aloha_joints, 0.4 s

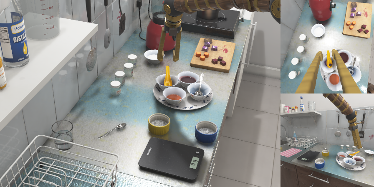R joints -9 34 81 -14 49 -139, 1056 100 1005, 31 -13 -94, -41 -91 -1, 45. Camera -357 951 1951, 73 -37 -58, -44 -90 2
[-0.152, 0.587, 1.416, -0.240, 0.858, -2.435, 0.32]

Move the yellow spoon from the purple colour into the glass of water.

[-0.152, 0.591, 1.416, -0.249, 0.852, -2.426, 0.32]
